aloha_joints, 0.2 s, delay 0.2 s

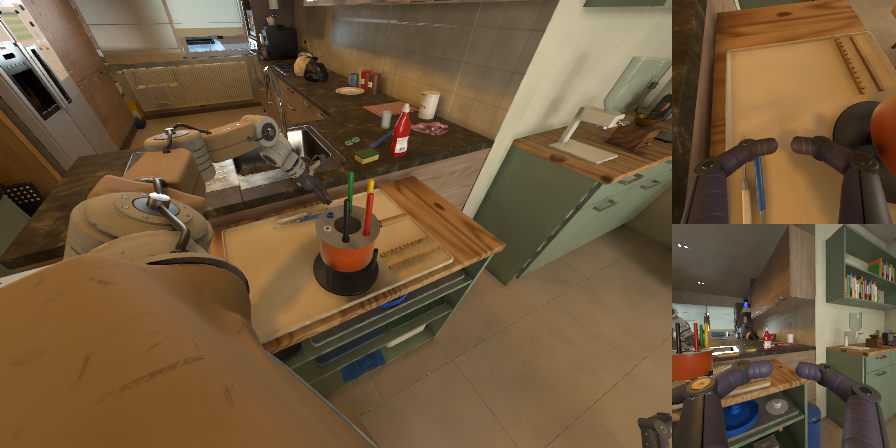R joints -5 33 -14 111 -17 20 125, 429 -159 225, 66 71 24, 74 -67 -6, 23, tips 0 -20 130, 0 19 130. L joints 55 76 -55 65 -58 16 145, 462 572 125, 55 -25 -80, -40 -92 1, 13, tips 0 15 130, 0 -14 130. Torso joints 535. Base. Head 50 42. Camera 71 66 591, 47 57 -67, 77 -64 0
[0.967, 1.327, -0.955, 1.136, -1.005, 0.273, 2.530, 0.10, 0.000, 0.015, 0.130, 0.000, -0.014, 0.130, -0.086, 0.575, -0.238, 1.937, -0.289, 0.358, 2.180, 0.18, 0.000, -0.020, 0.130, 0.000, 0.019, 0.130, 0.535, 0.000, 0.000, 0.000, 0.876, 0.737]

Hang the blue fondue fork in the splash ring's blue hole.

[1.035, 1.180, -1.068, 0.978, -1.063, -0.136, 2.518, 0.11, 0.000, 0.016, 0.129, 0.000, -0.015, 0.130, -0.087, 0.575, -0.238, 1.937, -0.288, 0.358, 2.180, 0.18, 0.000, -0.020, 0.130, 0.000, 0.019, 0.130, 0.535, 0.000, 0.000, 0.000, 0.873, 0.737]
